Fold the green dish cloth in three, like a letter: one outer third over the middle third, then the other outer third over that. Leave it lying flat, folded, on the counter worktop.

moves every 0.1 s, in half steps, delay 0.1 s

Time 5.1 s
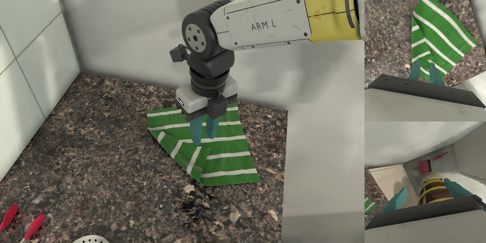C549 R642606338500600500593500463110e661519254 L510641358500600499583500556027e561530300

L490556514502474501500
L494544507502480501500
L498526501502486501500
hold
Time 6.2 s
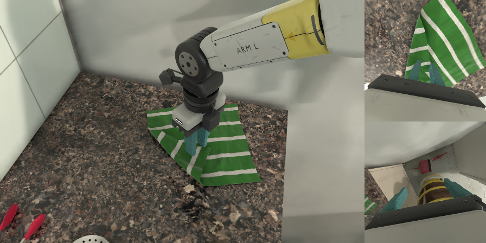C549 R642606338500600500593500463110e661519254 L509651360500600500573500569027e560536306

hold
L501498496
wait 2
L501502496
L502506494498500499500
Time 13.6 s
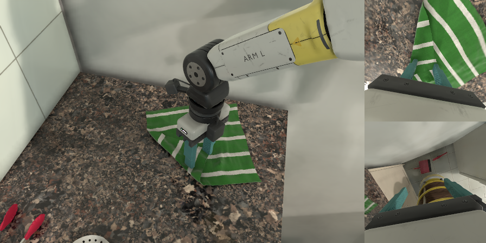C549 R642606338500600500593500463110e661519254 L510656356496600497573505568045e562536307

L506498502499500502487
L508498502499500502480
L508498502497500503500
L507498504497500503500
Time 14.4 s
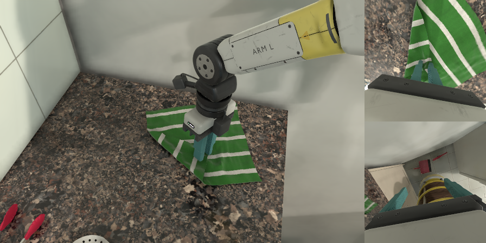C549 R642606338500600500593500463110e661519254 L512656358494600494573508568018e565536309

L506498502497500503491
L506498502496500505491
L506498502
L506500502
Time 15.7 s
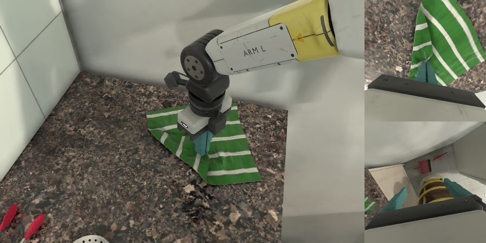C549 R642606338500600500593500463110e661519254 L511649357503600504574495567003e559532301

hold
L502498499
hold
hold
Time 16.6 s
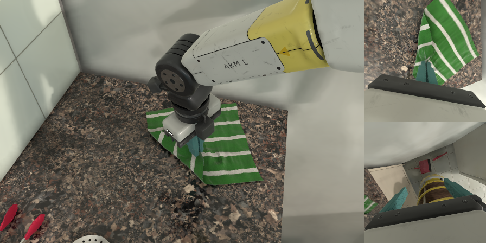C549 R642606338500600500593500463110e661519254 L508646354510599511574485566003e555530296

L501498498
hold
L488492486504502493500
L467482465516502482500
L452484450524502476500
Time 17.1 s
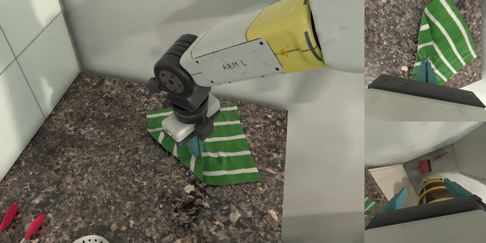C549 R643606338500600500593500463110e661519254 L506645352514598513574481565003e551530293

L447500446526502475500
L450520450526504475500
L453532455526504475500
L462536461526502475500
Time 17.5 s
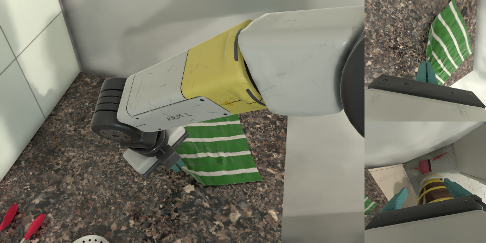C549 R642606338500600500593500463110e661519254 L496646343530591529569458558003e539533290

L472532469525502474500
L484520478521502479500
L493508489
hold
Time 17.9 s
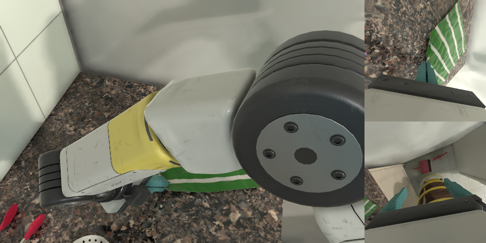C549 R642606338500600500593500463110e661519254 L489653337547577543561436548003e523544289

hold
hold
L501498496500500500511
hold
L501498498
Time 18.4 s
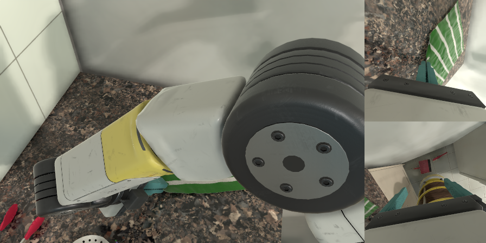C549 R642606338500600500593500463110e661519254 L489653336547576544560436547003e522545288

L501498498
hold
hold
L499496496499504504517
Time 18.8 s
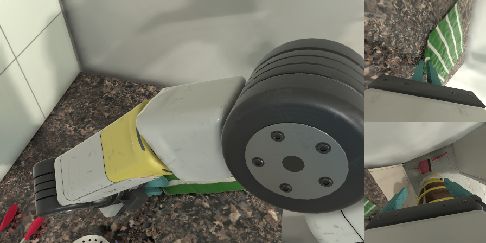C549 R642606338500600500593500463110e661519254 L489653336547576544560436547014e522545288

L495492494498508508500
L489490488493512515500
L491482489492518520500
L489476488489522524500
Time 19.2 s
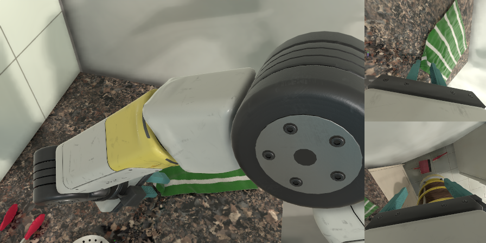C549 R642606338500600500593500463110e661519254 L488651335544581538568442544031e524544289

L489476488489524524500
L487478488489524524500
L487476488491524524500
L486478490489524524500
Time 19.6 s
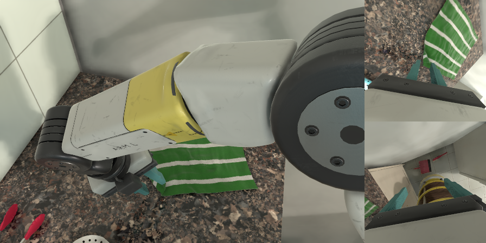C549 R642606338500600500593500463110e661519254 L485646333534591524584459535031e531539289

L488478492489524524500
L486480498489524524500
L487484502491524524500
L493496508491524524500
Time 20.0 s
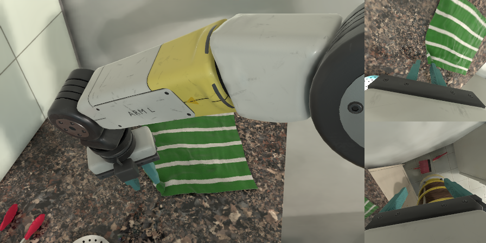C549 R642606338500600500593500463110e661519254 L481642333520597511595478521031e537535290

L503510511489522524500
L507516511489520522500
L508514509492518520500
L507510504493514515500
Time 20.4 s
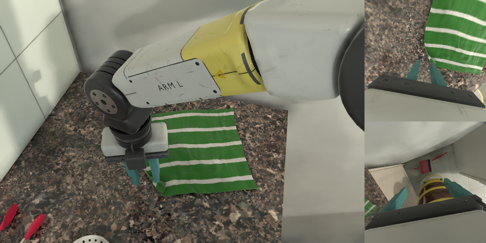C549 R642606338500600500593500463110e661519254 L482645335504600502600496505031e543533292

hold
hold
hold
hold
L515498500500490500470
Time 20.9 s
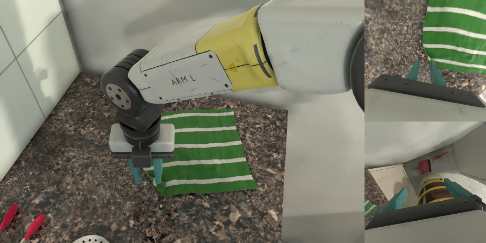C549 R642606338500600500593500463110e661519254 L482646336500600499600500501031e545532293

L530496505499480502500
L541498510501472504500
L547506510501466504500
L543520509499464504500
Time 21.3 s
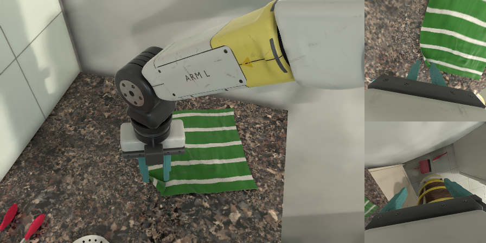C549 R642606338500600500593500463110e661519254 L488646337498600499599502514025e549531293

L535532508499464502500
L522536504499466502500
L511534499499474502500
L503526497501486502500
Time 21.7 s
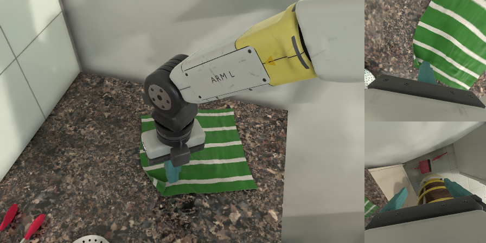C549 R642606338500600500593500463110e661519254 L495652339496600498591504540000e553531297

L499516498502496501513
L495506494
L490500493501500496528
L486500490
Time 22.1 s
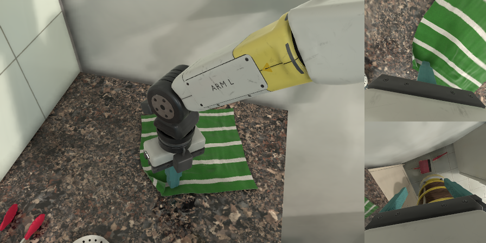C549 R642606338500600500593500463110e661519254 L495656339496600498589504546000e552533299

L486500490502500499526
L486500490502500499500
L486502490501500498514
L486500490
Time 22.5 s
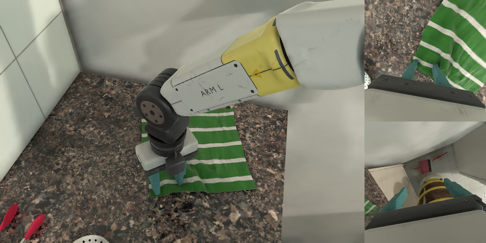C549 R642606338500600500593500463110e661519254 L492656338498600500589502546045e550533298

L486500490500500500510
L486500490
L490500493
hold
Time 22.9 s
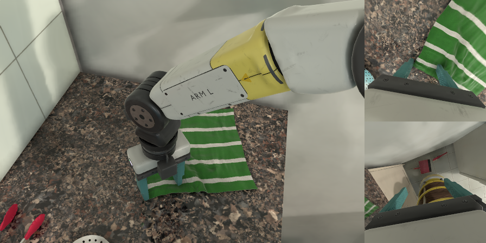C549 R642606338500600500593500463110e661519254 L488656336499600500588501547069e548534298

L499500496500502500500
L499494496500508500500
L499488496499514502490
L499478498500520500490
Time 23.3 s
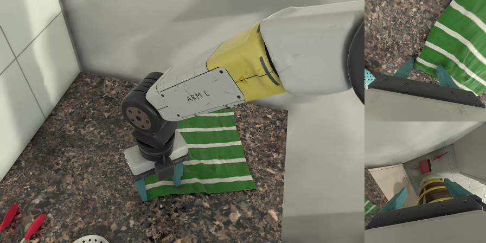C549 R642606338500600500593500463110e661519254 L488656335500600500590500544069e547534298

L498472499500526500462
L494472498500530500500
L492474498500530500500
L486478498501528498500
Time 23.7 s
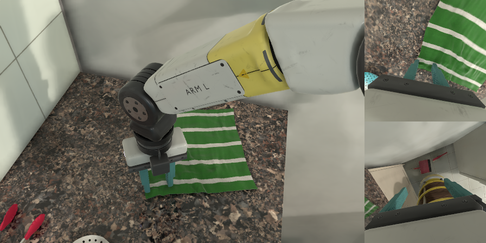C549 R642606338500600500593500463110e661519254 L487650336499600500597501524031e547532294

L482482499501528498500
L482494497500526500500
L487502500502520501500
L494504498500512500500
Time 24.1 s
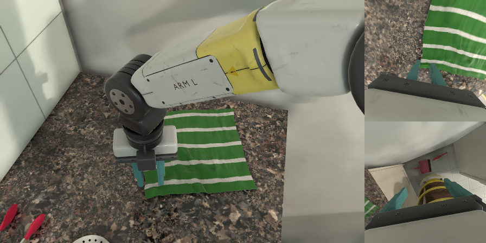C549 R642606338500600500593500463110e661519254 L483648336500600500600500506031e545533293

L499500498500504500500
L501498498
hold
L501500498e503504509
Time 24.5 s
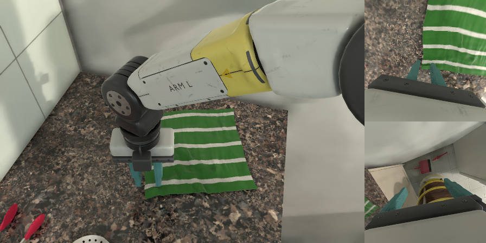C549 R642606338500600500593500463110e661519254 L482649336500600500600500501031e544533294

L505510497
L507520498
L507524498
L507522496
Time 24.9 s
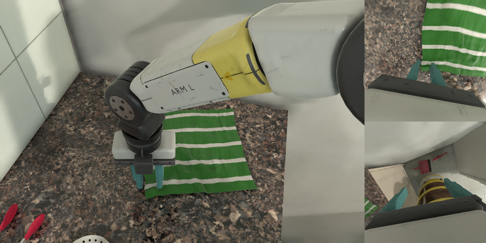C549 R642606338500600500593500463110e661519254 L483652336500600500600500501031e544534295

L505516497
L502512499
L501510498
L501508496
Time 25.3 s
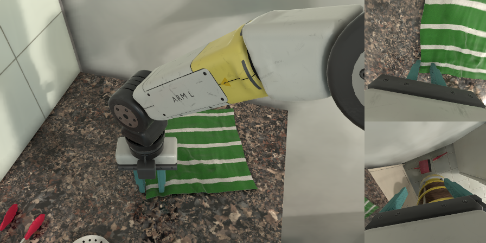C549 R642606338500600500593500463110e661519254 L484656336500600500600500501031e543536297

hold
hold
L501502496500500500490
L501502496500500500490
L501502496500500500490
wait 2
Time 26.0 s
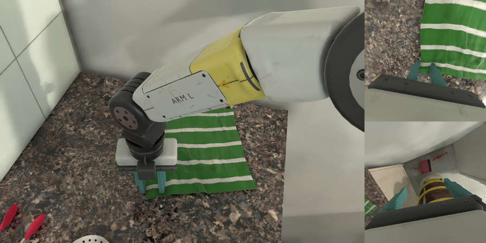C549 R642606338500600500593500463110e661519254 L484656336500600500600500501021e543536297

L501502498500500500490
L501502498500500500490
L501502496499500502490
hold
hold
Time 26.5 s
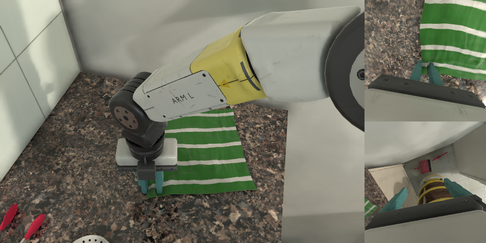C549 R642606338500600500593500463110e661519254 L484656336500600500600500501019e543536297

L501502496500500500494
L501502496500500500495
hold
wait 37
L503498497501500502500
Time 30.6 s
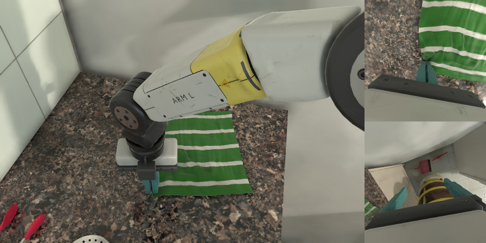C549 R642606338500600500593500463110e661519254 L484656336500600500600500501003e543536297

L507480498500498513500
L513460498499496525500
L525448499499496531500
L535448500497494530500
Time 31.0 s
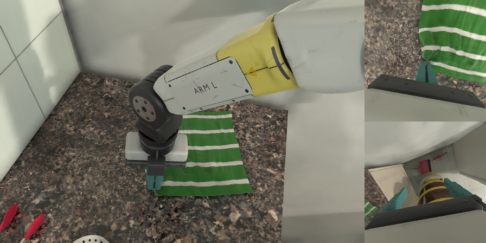C549 R642606338500600500593500463110e661519254 L486651336488599500599512503003e549532295

L544458501497494530500
L549474502497496530500
L552494501497494530500
L552514501497494532500
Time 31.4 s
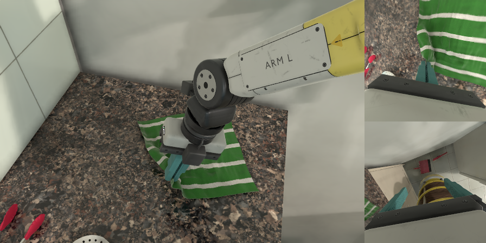C549 R642606338500600500593500463110e661519254 L495644337465594497594535506003e565524290

L550528500497494532500
L546534501497494530500
L537532501497496530500
L527524500498496529500
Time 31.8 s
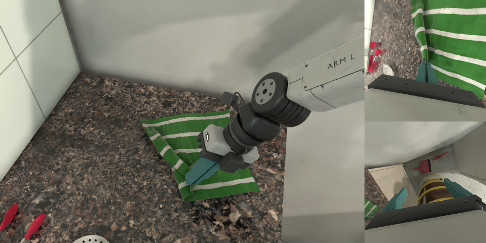C549 R642606338500600500593500463110e661519254 L505650337445583493583556509003e586528301

L515512498501496519500
hold
L499500496500500500500
hold
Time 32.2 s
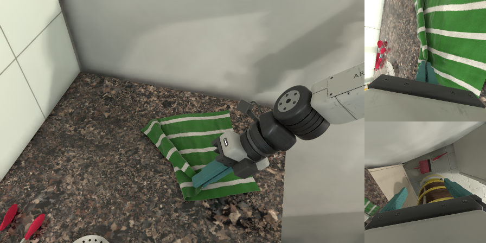C549 R642606338500600500593500463110e661519254 L508653337436576492576565510003e603537310

hold
hold
L501498498500500500511
hold
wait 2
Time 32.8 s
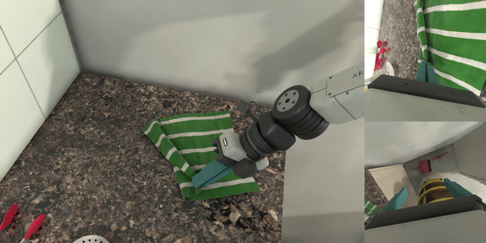C549 R642606338500600500593500463110e661519254 L508653337436576492576565510003e603537310

hold
hold
L502490501501498496510
L503472509503496489500
